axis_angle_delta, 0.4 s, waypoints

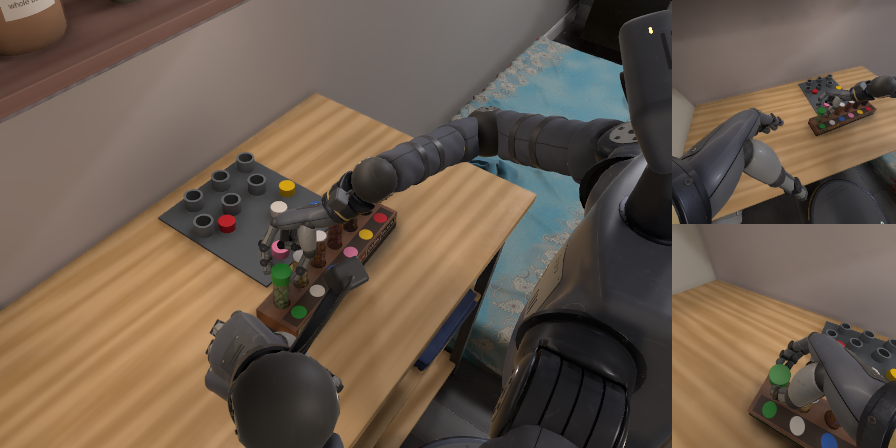R 513 30 132, -4 53 -85, 100 8 1, 30, tips 15 22 124, 24 67 126, 6 67 125, -9 40 62, -21 39 56. L 334 285 363, -12 -50 -86, -99 10 8, 96, tips 15 12 123, 21 -106 124, 4 -106 125, -13 -107 122, -28 -104 102. Base. Camera 144 569 907, 32 -63 -71, -87 -50 5

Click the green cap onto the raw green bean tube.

right position: 0.0 0.0 -1.0; gripper: 3.3; thumb: 0.0 -0.2 0.0; index: 0.0 0.2 0.0; middle: 0.0 0.2 0.0; ring: 0.0 0.0 0.1; little: 0.1 0.0 0.0
left position: 0.0 0.0 0.0; rotation: -0.73 0.56 0.39 0.2
base: 0.0 0.0 0.0
